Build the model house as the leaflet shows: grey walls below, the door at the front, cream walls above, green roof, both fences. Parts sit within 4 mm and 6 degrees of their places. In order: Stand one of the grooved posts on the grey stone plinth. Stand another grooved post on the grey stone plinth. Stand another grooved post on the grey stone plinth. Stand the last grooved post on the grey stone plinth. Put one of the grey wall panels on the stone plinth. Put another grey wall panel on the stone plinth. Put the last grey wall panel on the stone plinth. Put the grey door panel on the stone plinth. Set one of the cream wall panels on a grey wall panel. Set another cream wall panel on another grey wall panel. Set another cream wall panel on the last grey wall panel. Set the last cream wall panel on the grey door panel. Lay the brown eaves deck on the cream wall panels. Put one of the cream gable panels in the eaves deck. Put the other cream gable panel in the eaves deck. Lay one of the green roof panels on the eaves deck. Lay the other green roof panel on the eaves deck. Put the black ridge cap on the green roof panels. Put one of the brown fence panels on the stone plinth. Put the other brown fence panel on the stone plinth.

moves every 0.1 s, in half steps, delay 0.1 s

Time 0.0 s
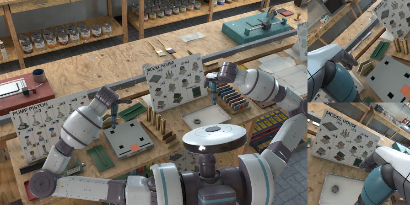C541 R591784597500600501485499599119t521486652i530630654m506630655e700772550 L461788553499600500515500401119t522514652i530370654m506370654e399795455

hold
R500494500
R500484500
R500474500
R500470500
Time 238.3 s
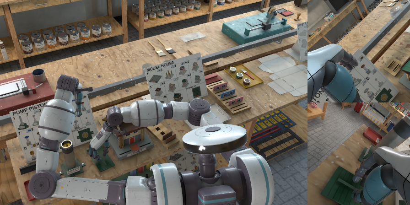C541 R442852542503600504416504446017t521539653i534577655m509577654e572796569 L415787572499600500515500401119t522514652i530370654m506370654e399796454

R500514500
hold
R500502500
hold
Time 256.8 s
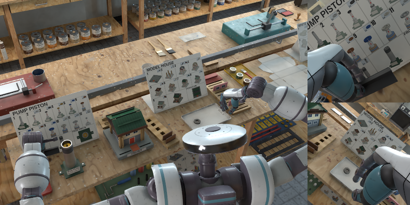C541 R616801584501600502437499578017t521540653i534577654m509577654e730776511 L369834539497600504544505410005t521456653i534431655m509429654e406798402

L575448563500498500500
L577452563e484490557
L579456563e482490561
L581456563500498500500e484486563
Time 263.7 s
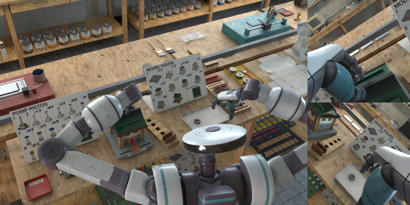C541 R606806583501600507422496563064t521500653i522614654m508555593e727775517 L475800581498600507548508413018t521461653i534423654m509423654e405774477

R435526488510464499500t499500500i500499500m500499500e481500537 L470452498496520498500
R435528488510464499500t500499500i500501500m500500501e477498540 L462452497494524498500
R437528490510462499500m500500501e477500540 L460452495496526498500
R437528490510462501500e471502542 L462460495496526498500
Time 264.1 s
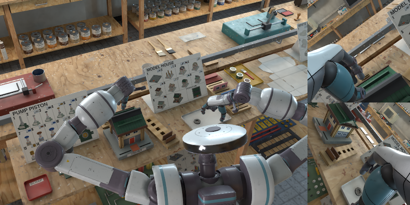C541 R592811581499599515408494539061t521503654i522612655m508554593e721775526 L469790580499600504535504406018t521461653i534423654m509423654e403773471

R437528490510464501500e469504544 L466470496496524498500
R437528490510464499500e463504549 L472482498496520500500
R437528490510462499500t500501500e463506549 L476492498498514500500
R437530490510462499500e461508549 L484506499498510498500
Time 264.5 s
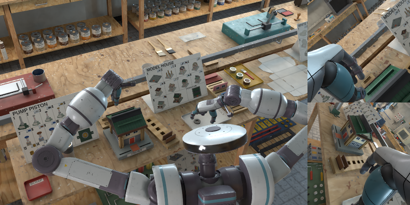C541 R578817579495598522401493512061t521502654i522613655m508554593e714775536 L462785579499600501519501402018t521461653i534423654m509423654e402774467

R439528490510464501500e457508547 L492510501
R439530490510464501500e455510547 L498512500
R439530490510462499500e451510549
R437530492510462499500e445512552
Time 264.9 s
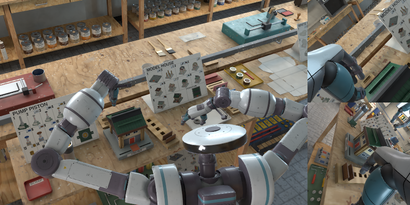C541 R565823578489596527401493484061t521503654i522613655m508554593e704777547 L460786579500600500516500401018t521461653i534423654m509423654e402775466

R437530490510464499500e445514550
R437532490510464499500e445518548
R439534490508464499500e441518546
R445532494508466499500
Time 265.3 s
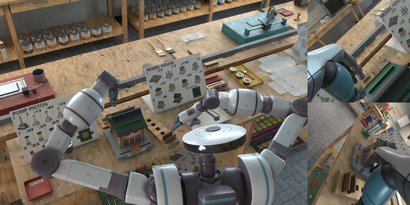C541 R551830576483594530409497458061t521503654i522613655m508554593e692780557 L460786579500600500516500401018t521461653i534423654m509423654e402775465

R451530493508472499500
R462532495506478500500
R472528496504484500500
R486520499502490500500
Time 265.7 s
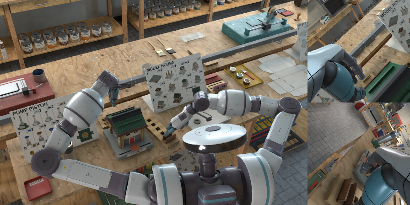C541 R541837575478593530420500441061t521503654i522613655m508554593e683785564 L460786579500600500516500401018t521461653i534423654m509423654e402775465

R496514498
hold
hold
hold
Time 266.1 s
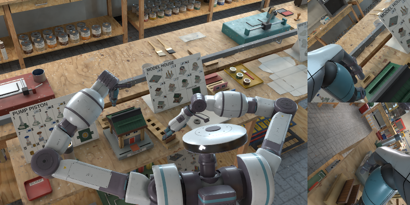C541 R540839574477592530421500438061t521503654i522613655m508554593e682786564 L460786579500600500516500401018t521461653i534423654m509423654e402775465

hold
R500510502t500502500i500497500
R500518502502500500500t500506500i500493500
R498528502t500509500i500490500e498508502
R498532502t500511500i500489500e496506502
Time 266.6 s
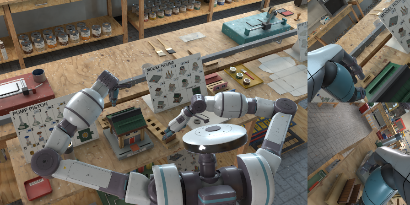C541 R540842575477592531421501438055t521506654i522608655m508554593e682787564 L460786579500600500516500401018t521461653i534423654m509423654e401775465

R500530500t500510500i500489500
R500522500t500509500i500495500
R502516500t500499500i500499500
R500510502t501504500i501494500m500500498
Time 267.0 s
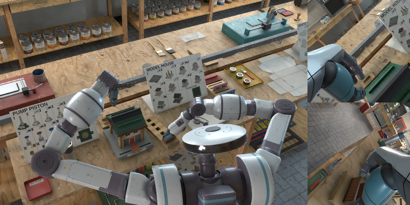C541 R540848575477592531421501438044t521514654i521601655m508554593e682789564 L460786579500600500516500401018t521461653i534423654m509423654e402775465

R500506500t501508499i501489499m500499496
Rt501511499i501488499
Rt500513499i501488499m500500496
Rt500513499i501487499m500500496
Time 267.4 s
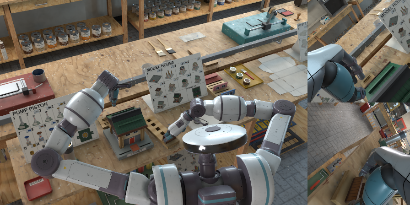C541 R540848575477592531421501438042t522514653i522599654m508554589e682790564 L460786579500600500516500401018t521461653i534423654m509423654e402775465

Rm500500496
Rt501513499m500500496
hold
Rm500500496
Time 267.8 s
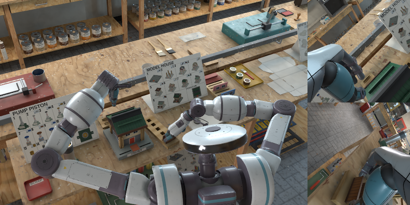C541 R540849575477592531421501438042t521514653i521599654m508554584e682790564 L460786579500600500516500401018t521461653i534423654m509423654e402775465

hold
R500496500m500500497
R500492500m500501498
R500488502
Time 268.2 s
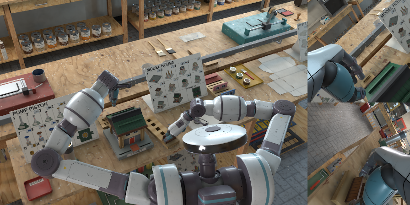C541 R540848575477592531421501438042t521514653i521599655m508554580e682789564 L460786579500600500516500401018t521461653i534423654m509423654e402775465

R500484502m500502498
R500480500
R498478498
R489474491500502500500
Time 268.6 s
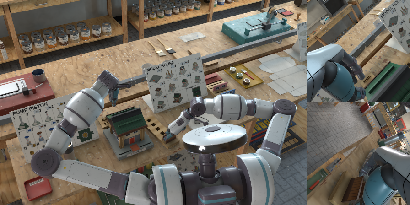C541 R540844575477592531421501438043t522514653i521599655m508556578e682788564 L460786579500600500516500401018t521461653i534423654m509423654e402775465

R477470480e481472509
R457472463500504500500e465464516
R441478452500506500500
R426486441500506500500
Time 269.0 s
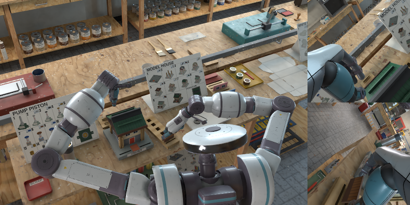C541 R531838568478592532419501441043t522514653i521599655m508556578e674782568 L460786579500600500516500401018t521461653i534423654m509423654e402775465

R417492436500506500500e414466532
R410494440500506502500e402466531
R404492447500508502500
R399492459500508502500
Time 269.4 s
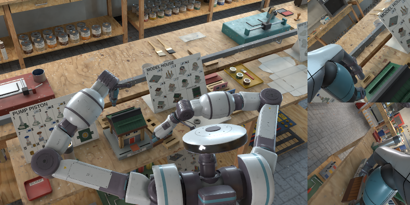C541 R515837557479592533417501444043t522514653i521599655m508556578e654775574 L460786579500600500516500401018t521461653i534423654m509423654e402775466

R394490469500506502500e387484522
R390494480500506502500e385486516
R391496488500506502500t499512499i502487499e388488510
R401502493500506502500
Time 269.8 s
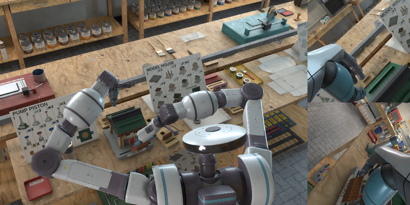C541 R492835551481592534414501449043t522514653i521599655m508556578e629772578 L460786579500600500516500401018t521461653i534423654m509423654e402775466

R418508496502506502500
R440516496
R460522499
R480522501500502502500
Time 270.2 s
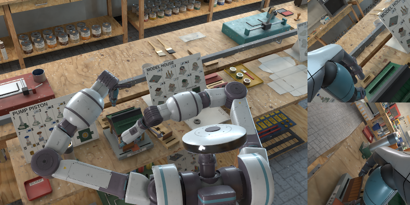C541 R476838550482592535412501452043t520514653i522599655m508556578e615774578 L460786579500600500516500401018t521461653i534423654m509423654e402775466

R494516502t501513499e494506500
R500508500
hold
hold
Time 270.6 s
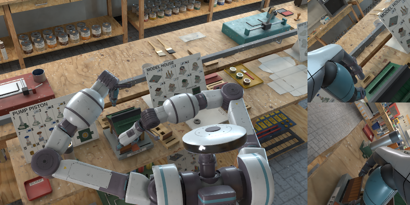C541 R475841550482592535412501452043t520514653i522599655m508556578e614775578 L460786579500600500516500401018t521461653i534423654m509423654e402775466

hold
R498504502498500504500
R498508502
R500508502498502504500t502512500
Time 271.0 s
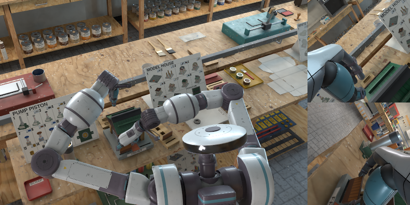C541 R474841550480592534412499452043t520515653i522598655m508556578e615776579 L460786579500600500516500401018t521461653i534423654m509423654e401775466

R500506500498502502500
hold
hold
hold
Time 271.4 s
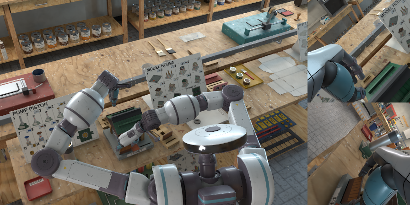C541 R474842550480592533412497453042t521515654i522598655m508556578e615777579 L460786579500600500516500401018t521461653i534423654m509423654e402775466

hold
R500502500
R500504500
R500506498
R500508500
R500508500
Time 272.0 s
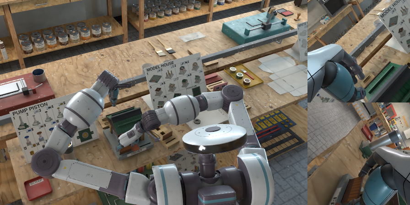C541 R474843550480592534412497453042t521515654i522598655m508556578e615778579 L460786579500600500516500401018t521461653i534423654m509423654e402775466

R500506500
hold
hold
R500500500
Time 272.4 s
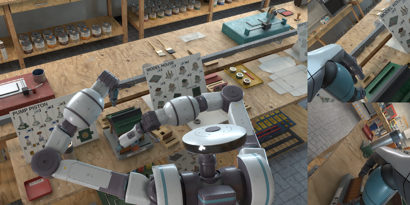C541 R474844550480592533412497453042t522515654i522598655m508556578e615779579 L460786579500600500516500401018t521461653i534423654m509423654e402775466

hold
R500506500
R500514500
R498518500
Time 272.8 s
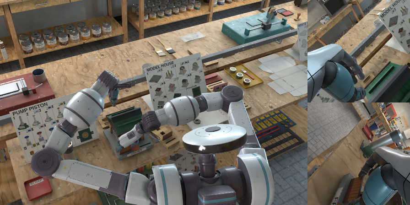C541 R474845550480592534412497453042t522515654i522598655m508556578e615780579 L460786579500600500516500401018t521461653i534423654m509423654e402775466

R498514500
R500508500
hold
hold
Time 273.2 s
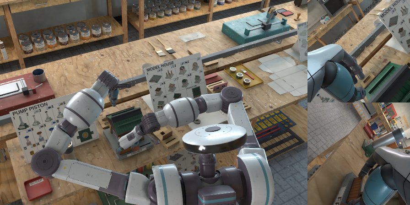C541 R474848550480592534412497453042t522515654i522598655m508556578e614781579 L460786579500600500516500401018t521461653i534423654m509423654e402775466

hold
hold
R500502500t500506500i500494500
Rt500499500i500501500
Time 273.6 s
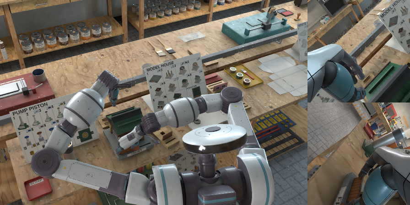C541 R474848550479592534412497453042t522515654i522598655m508556578e615781579 L460786579500600500516500401018t521461653i534423654m509423654e402775466

R500502500
hold
Rt500499500i500501500
hold
Rt500496500i500505500m500500501
Rt500492500i500511500m500499506
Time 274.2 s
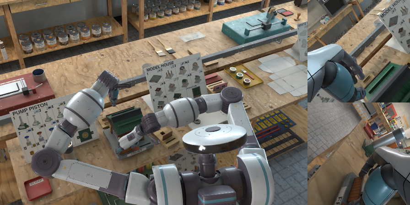C541 R474848550480592534412497453047t521512654i522600655m508556578e614781579 L460786579500600500516500401018t521461653i534423654m509423654e402775466

Ri500509500m500499507
Rt500497500i500505500m500500507
R500498500t500498500i500503500m500500507
R502492498t500498500i500503500m500500506
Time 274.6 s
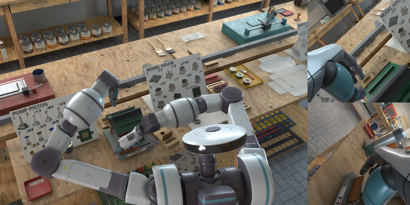C541 R474848550480592534412497453057t521505654i521610655m508555586e614781579 L460786579500600500516500401018t521461653i534423654m509423654e402775466

R504484494i500503500m500499506
R505474492e504476498
R512468493
R522466502500498498500
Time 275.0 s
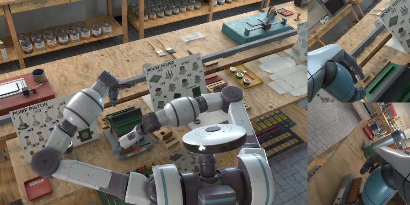C541 R475844549479592534412497453061t521503654i521613655m508554593e616777579 L460786579500600500516500401018t521461653i534423654m509423654e402775465

R535472516500496498500
R550478529500496500500
R565482538500494500500e576492499 Le500500500
R579484545500494498500e590496496
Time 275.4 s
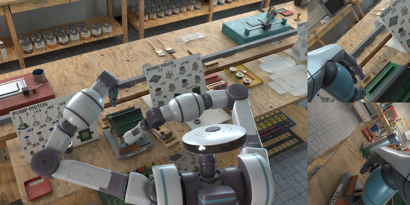C541 R484838552479592533413498451061t521503654i521613655m508554593e628775578 L460786579500600500516500401018t521461653i534423654m509423654e401775465

R588486548500494498500e598500491
R590490550500492498500e601510489
R588490552500492498500e595512483 Le500496498
R590498550500492496500e591518482
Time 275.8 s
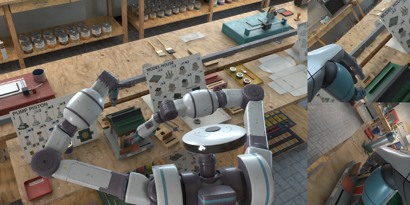C541 R502835562478592533416499446061t521503654i521613655m508554593e648777576 L460787579500600500516500401018t521461653i534423654m509423654e402776466

R590492552502494498500e591516478
R592502550500494498500e587526476 Le500502502
R588502550500494498500e580522472
R575500547500494498500
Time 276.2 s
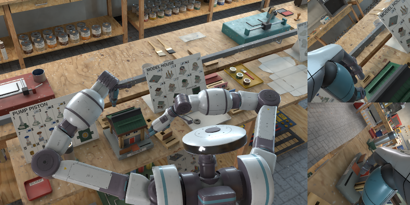C541 R521834573477592532419499442061t521503654i521613655m508554593e668781571 L460786579500600500516500401018t521461653i534423654m509423654e401774465

R567514535500494496500
R548516529
R531520520500498498500
R515518509
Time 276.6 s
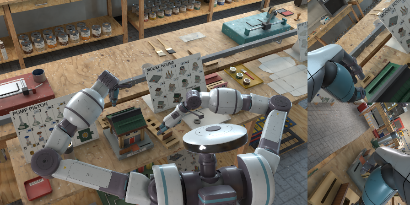C541 R534837580476592531421500439061t521503654i521613655m508554593e677786567 L460786579500600500516500401018t521461653i534423654m509423654e401774465

R504512502
hold
hold
R500500500
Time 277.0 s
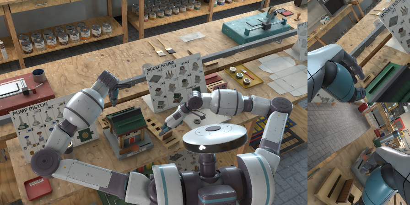C541 R535839580477592531421501439061t521503654i521613655m508554593e677787567 L460786579500600500516500401018t521461653i534423654m509423654e401774465

hold
R500504500i500499500
R500510502t500503500i500495500e500498500
R500520502t500507500i500492500e496504502
R500528502t500509500i500490500e496512502
